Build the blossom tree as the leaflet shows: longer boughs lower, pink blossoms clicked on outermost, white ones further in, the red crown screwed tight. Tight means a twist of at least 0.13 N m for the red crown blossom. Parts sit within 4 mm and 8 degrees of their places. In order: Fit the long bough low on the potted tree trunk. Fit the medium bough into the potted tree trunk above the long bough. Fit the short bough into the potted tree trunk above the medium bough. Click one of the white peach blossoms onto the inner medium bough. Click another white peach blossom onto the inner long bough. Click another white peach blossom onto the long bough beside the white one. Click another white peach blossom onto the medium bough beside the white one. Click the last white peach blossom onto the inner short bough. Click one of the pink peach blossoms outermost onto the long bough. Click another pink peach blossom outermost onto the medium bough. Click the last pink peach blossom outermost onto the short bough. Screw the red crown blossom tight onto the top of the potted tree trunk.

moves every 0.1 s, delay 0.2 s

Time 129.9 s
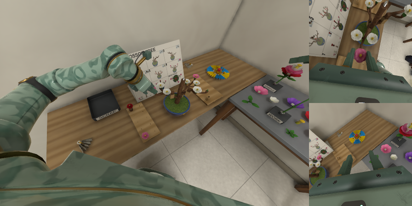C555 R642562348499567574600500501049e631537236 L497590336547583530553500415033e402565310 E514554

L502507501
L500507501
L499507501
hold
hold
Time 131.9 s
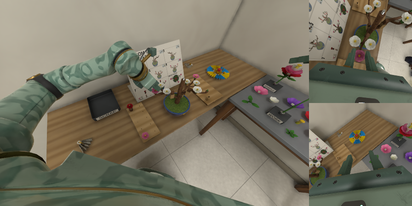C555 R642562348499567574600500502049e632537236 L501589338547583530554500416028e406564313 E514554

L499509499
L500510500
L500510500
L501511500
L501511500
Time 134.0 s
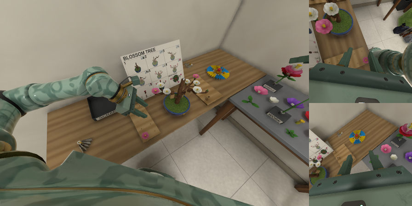C555 R642562348499567574600500502049e632537236 L487601309563578497494501400047e384566295 E514554

L492543479500506500500
L494541485
L497533491
L499522496500500500500
L500511499
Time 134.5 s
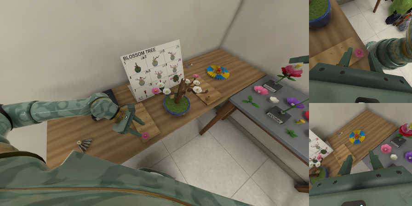C555 R642562348499567574600500502049e632537236 L482623297563577486479500402047e379570286 E514554

hold
hold
hold
hold
L505509500
L509518499
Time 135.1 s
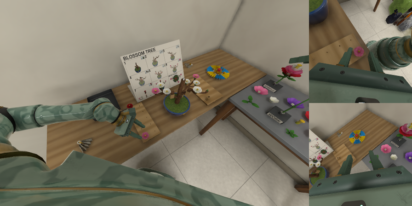C555 R642562348499567574600500502049e632537236 L482628297563577486479500402047e379572285 E514554

L509522498
L508523498
L506520498
L504515499500500500500
L501508500
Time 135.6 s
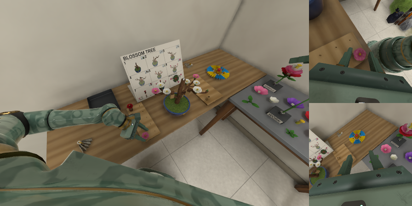C555 R642562348499567574600500501049e632537236 L487638297563577486479500402047e384578285 E514554

hold
hold
L500500499500500500485
hold
hold
hold
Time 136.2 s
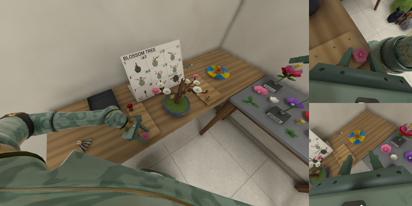C555 R642562348499567574600500502049e632537236 L487641297563576486478500402047e385581285 E514554

L500500500500500500497
hold
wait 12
L500489500
L501478500500499500500
L504466502500496500500
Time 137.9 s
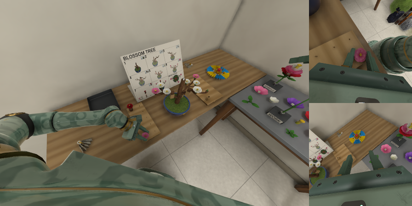C555 R642562348499567574600500502049e632537236 L487641297563576486478500402032e385581285 E514554

L508457505500494500500
L515453507500492500500
L521453510500491500500
L527455513500490500500
L531458515500489500500
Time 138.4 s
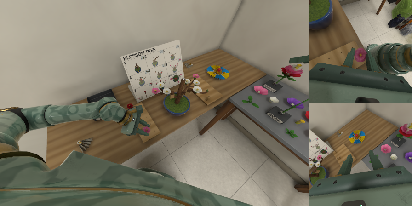C555 R642562348499567574600500501049e632537236 L490625298564577490485500401032e385577288 E514554

L533461517500488500500
L535463518500488500500
L538466518500488499500
L539469519501488499500
L540471519501488500500
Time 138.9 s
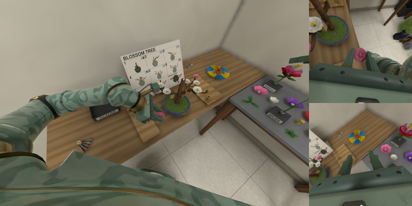C555 R642562348499567574600500501049e632537236 L507600307564577505508499400032e403578303 E514554

L541472520501488500500
L542474520500488500500e546471524
L542477521500489500500e542460523
L541481521501491500500e538459517
L540485519501492499500e536466510
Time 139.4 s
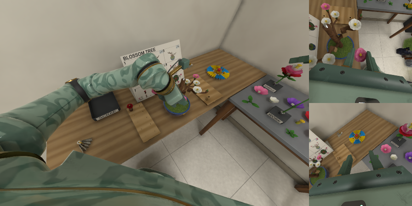C555 R642562348499567574600500501049e631537236 L530584318561577519530500405032e430570317 E514554

L531491515500495499500e527476505
L520497510500497500500
L509500506
hold
hold
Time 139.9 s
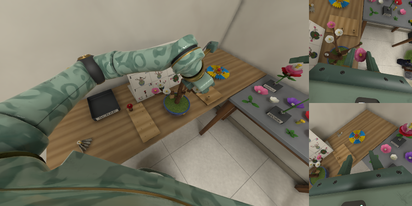C555 R642562348499567574600500501049e631537236 L548578327558577527542500409032e447554323 E514554

hold
L506502502
L513504505
L517505507
L517505507e513497498
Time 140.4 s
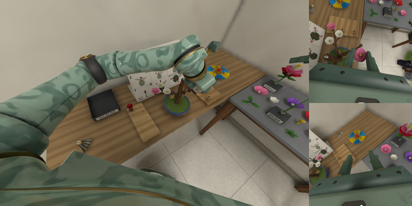C555 R642562348499567574600500501049e632537236 L550578328558577527542500409032e448554322 E514554

L515505506e511493499
L512506505e509496499
L507507503501500499500
L502507501
L499507500
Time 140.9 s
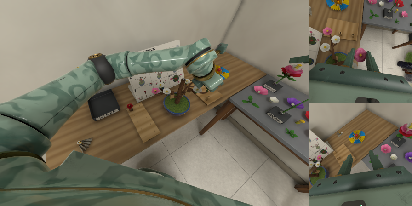C555 R642562348499567574600500501049e631537236 L558581331558577527542500409032e455553322 E514554

L499506500
L500504500
hold
hold
hold
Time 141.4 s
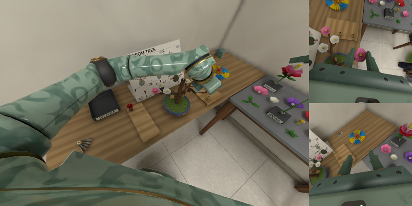C555 R642562348499567574600500502049e631537236 L559585332558576527542500409032e455555321 E514554

L500499500500500500511
hold
hold
hold
L499496499
L499490499
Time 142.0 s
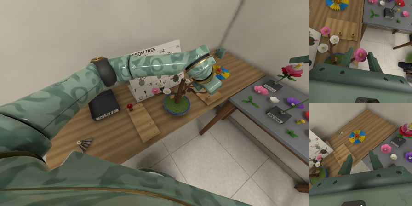C555 R642562348499567574600500501049e631537236 L559585332558576527542500409043e455555321 E514554

L500486500
L500485500
L500488500
L500493499
L499498499500500500460
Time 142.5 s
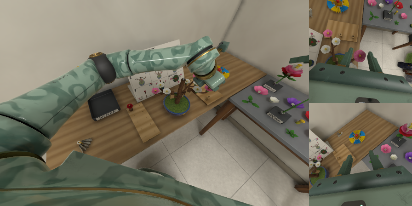C555 R642562348499567574600500501049e631537236 L559579332558576527542500409043e456552322 E514554

L499501499500500500460
L500504500500500500460
L500506500500500500486
L500508499
L499509499
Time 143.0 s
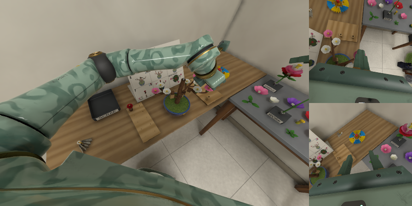C555 R642562348499567574600500501049e631537236 L559580332558576527542500409000e456551322 E514554

L499509500
L499511500
L498511501
hold
hold
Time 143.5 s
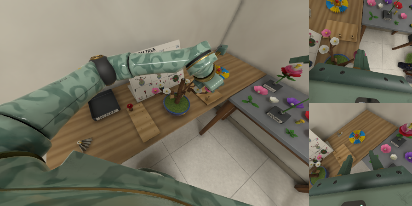C555 R642562348499567574600500501049e632537236 L560582332560575528542500409000e456554322 E514554

L497498501
L494487502498498503510
L481479504498491503508
L465478504498484504505
L452486506497477505500e476470507
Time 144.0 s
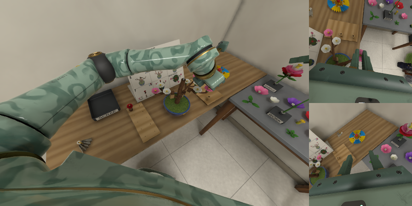C555 R642562348499567574600500502049e631537236 L558579332557577528544500410010e455551321 E514554

L446495508495473506507e474466506
L446500508494471506500e477467503
L448503506494470506506e480471501
L450505505493470505500
L453507504492470504506
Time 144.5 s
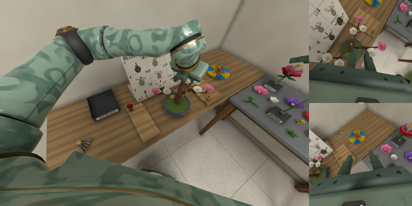C555 R642562348499567574600500502049e631537236 L532575336533584543580499439027e443537325 E514554

L455508504492470504500
L456509502492470503505
L457511502492470502500
L458513501492470501506
L460514501492470500500
